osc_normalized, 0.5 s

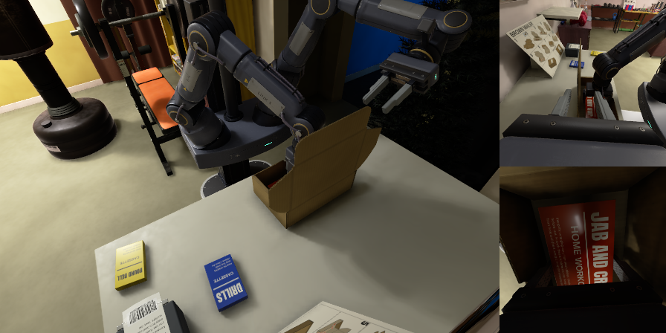R 486 9 23, -1 1 -100, 99 10 -1, 105. L 547 157 280, 8 -88 -47, -100 -8 -3, 44. Base. Camera 905 -318 611, -67 26 -69, 44 89 -9

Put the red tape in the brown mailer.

[0.001, -0.004, -0.012, -0.002, 0.002, 0.006, -1.00, 0.000, 0.000, 0.000, 0.000, 0.000, 0.000, 0.20, 0.000, 0.000, 0.000]
